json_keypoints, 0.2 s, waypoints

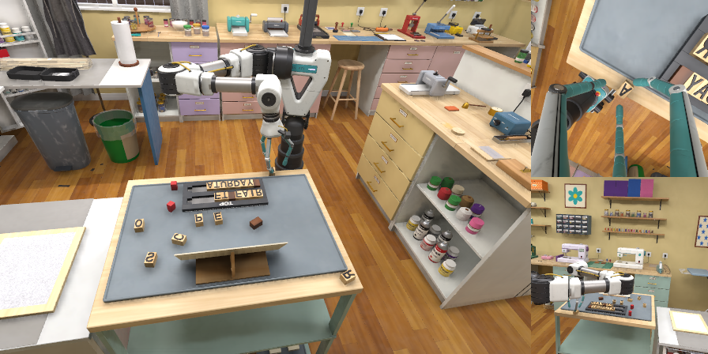R 415 -76 45, -3 14 -99, 25 -96 -14, 60, tips 0 -36 200, 32 18 200, -32 19 199. Base. Camera 1327 -64 721, -78 -4 -63, -10 99 6
{"arm": {"points": [418.6, -92.6, 164.1, 404.5, -37.6, 51.0, 424.6, -114.7, 39.6], "thumb": [0.0, -36.1, 199.5], "index": [32.0, 18.2, 199.8], "middle": [-32.0, 18.7, 199.3]}, "base": [0.0, 0.0, 0.000]}

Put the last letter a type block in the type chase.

{"arm": {"points": [418.7, -93.1, 159.1, 404.6, -38.9, 45.9, 424.5, -114.3, 34.7], "thumb": [0.0, -33.7, 199.6], "index": [29.4, 16.5, 199.8], "middle": [-29.9, 17.5, 199.3]}}
